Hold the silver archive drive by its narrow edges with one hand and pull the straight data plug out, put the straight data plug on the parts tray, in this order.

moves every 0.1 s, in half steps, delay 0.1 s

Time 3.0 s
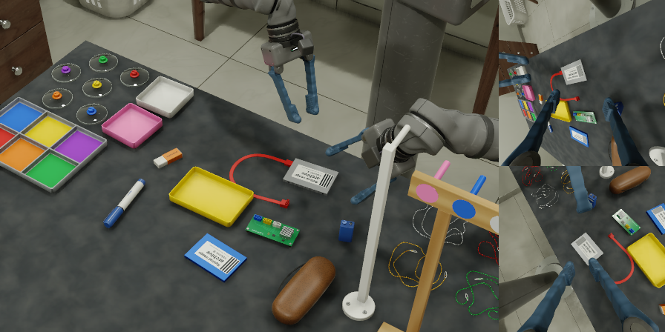C545 R528773563525590464418500443030e467741651 L546778526458583536543553427090e652749521

L481524535474540505500
L481524535474540505500
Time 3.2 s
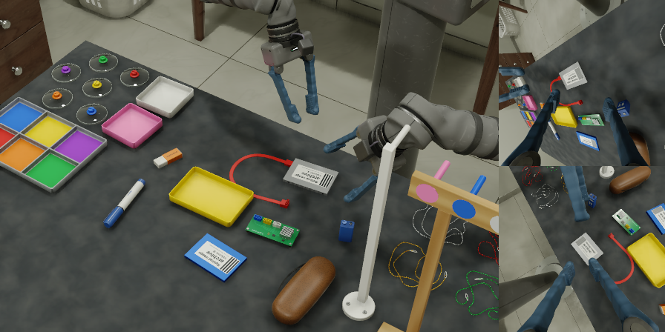C545 R528773563525590464418500443030e467741651 L545780529461586534533547418090e649750521

L479522536474540505500
L479522536474540504500
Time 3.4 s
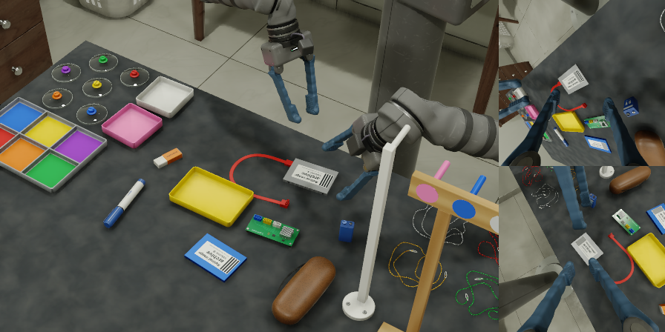C545 R528773563525590464418500443030e467741651 L542783533464588531519539410090e644752522

L479522536474540504500e462520512
L481524535474540505500e463522516
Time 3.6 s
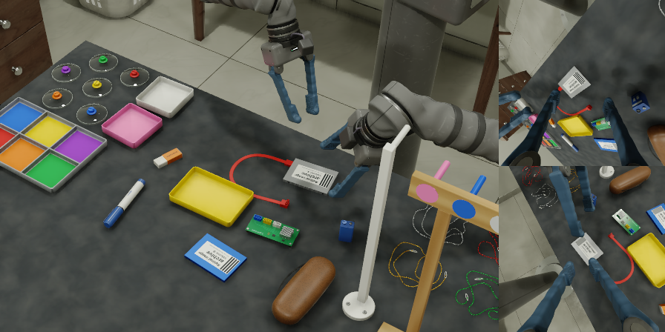C545 R528773563525590464418500443030e467741651 L541785536467590528508532406090e641754523

L481524535474540505500e466524517
L481524535474540505500e466520517
